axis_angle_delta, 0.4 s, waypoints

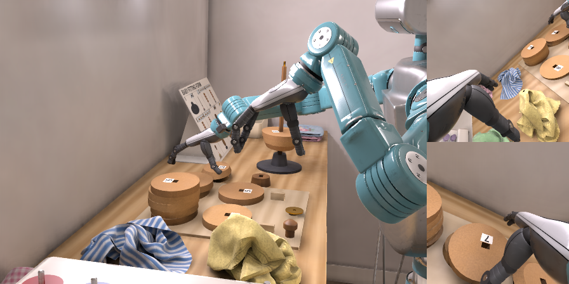R 677 -139 848, 8 16 -98, 96 -27 4, 96, tips 15 -36 107, 21 130 107, 4 128 110. L 409 320 1052, 0 0 -100, -100 0 0, 96, tips 15 12 123, 21 -106 124, 4 -106 125. Base. Camera 313 1260 1289, 21 -95 -24, -98 -22 2

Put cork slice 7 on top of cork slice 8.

right position: 0.1 0.1 -3.2; thumb: 0.0 0.6 0.7; index: 0.0 -0.6 0.4; middle: 0.0 -0.5 0.4
